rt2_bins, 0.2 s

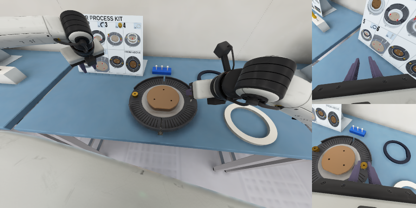R 473 -49 101, 59 26 -76, 40 -92 0, 25. L 493 455 115, 32 56 -77, 87 -50 0, 36. Camera 142 19 413, 59 16 -79, 26 -97 0

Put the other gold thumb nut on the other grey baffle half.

0 130 123 118 127 128 124 255 128 128 128 128 128 128 183
